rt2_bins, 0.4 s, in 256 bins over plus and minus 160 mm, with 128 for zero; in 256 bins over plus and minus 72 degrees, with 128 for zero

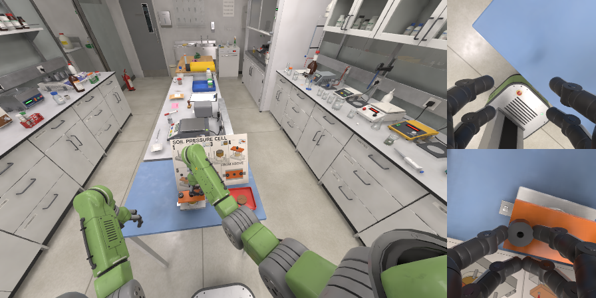R 547 58 95, 0 0 -100, -31 95 0, 21, tips 19 -19 146, 18 18 147, -18 7 144, -18 -6 144. L 399 368 74, 0 0 -100, 70 -71 0, 57, tips 18 36 146, 18 -37 146, -18 -36 146, -18 36 146. Base. Camera 116 -8 768, 73 -9 -68, -12 -99 0

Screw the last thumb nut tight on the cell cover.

0 128 126 127 128 128 114 247 128 141 118 128 111 112 128 113 114 128 143 115 128 128 128 128 128 128 140 128 128 128 128 128 128 128 128 128 128 128 128 128 128 128
